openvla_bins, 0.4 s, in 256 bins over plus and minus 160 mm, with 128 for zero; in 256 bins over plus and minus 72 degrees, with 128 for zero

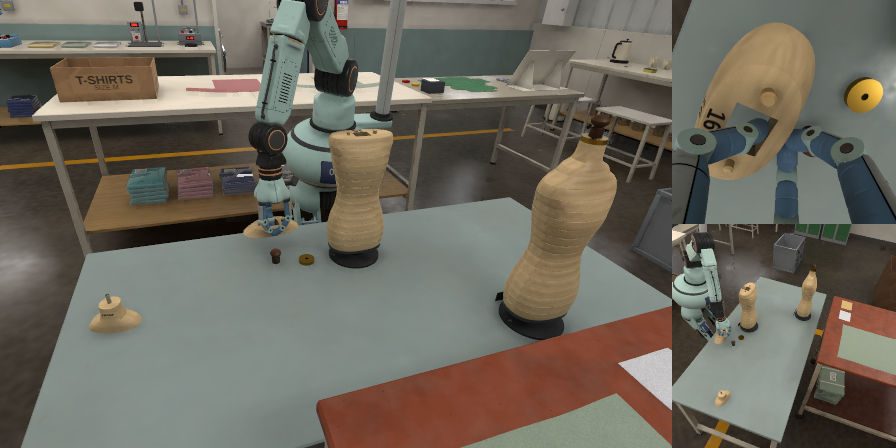R -168 15 1111, 0 91 41, 41 38 -83, 10, tips 0 -22 146, 5 7 144, -5 6 144. Base. Camera 635, 3 -87 -49

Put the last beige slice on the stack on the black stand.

155 58 115 127 130 128 15 128 128 128 128 128 128 128 128 128 128 128 128
